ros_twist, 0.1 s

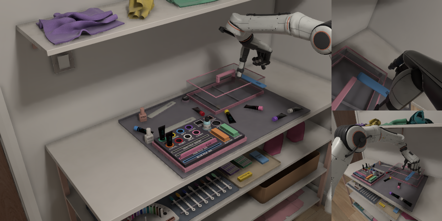R 642 -380 152, 0 1 -100, -42 -91 -1, 98, tips 22 -15 175, 21 145 177, 9 62 105, -14 57 94, -30 55 85. Base. Camera 153 1184 931, 45 -72 -52, -86 -51 -5

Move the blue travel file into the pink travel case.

twist: {linear: {x: -0.052, y: 0.004, z: -0.011}, angular: {x: 0.23, y: -0.11, z: 0.00}}
gripper: {position: 0.089}
thumb: {thumb_x: -0.013, thumb_y: 0.095, thumb_z: 0.019}
index: {index_x: 0.000, index_y: -0.079, index_z: 0.025}
middle: {middle_x: 0.000, middle_y: 0.000, middle_z: 0.000}
ring: {ring_x: 0.000, ring_y: 0.000, ring_z: 0.000}
little: {little_x: 0.000, little_y: 0.000, little_z: 0.000}
cmd_vel: {linear: {x: 0.000, y: 0.000}, angular: {z: 0.00}}
